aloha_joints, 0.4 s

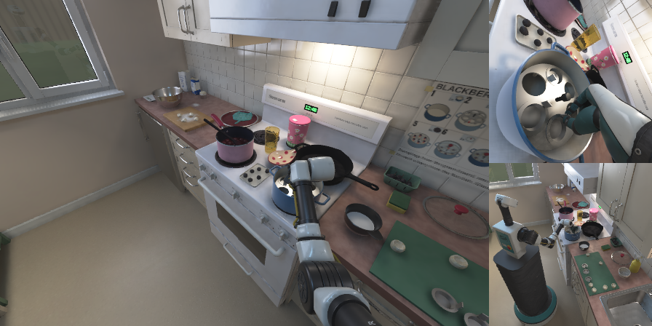R joints 39 -3 72 -10 -72 -13, 642 -238 996, 3 -26 -97, 99 15 -1, 0, tips 15 38 124, 17 53 126, 6 44 65, -10 42 57, -22 41 52. Torso joints 449. Base. Head 2 38. Camera 79 0 1564, 79 3 -62, 3 -100 0
[0.679, -0.059, 1.255, -0.183, -1.260, -0.229, 0.00, 0.015, 0.038, 0.124, 0.017, 0.053, 0.126, 0.006, 0.044, 0.065, -0.010, 0.042, 0.057, -0.022, 0.041, 0.052, 0.449, 0.000, 0.000, 0.000, 0.034, 0.664]

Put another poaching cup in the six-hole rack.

[0.679, -0.059, 1.255, -0.183, -1.257, -0.228, 0.06, 0.015, 0.031, 0.124, 0.016, 0.062, 0.125, 0.006, 0.043, 0.068, -0.010, 0.041, 0.060, -0.022, 0.040, 0.055, 0.449, 0.000, 0.000, 0.000, 0.035, 0.664]
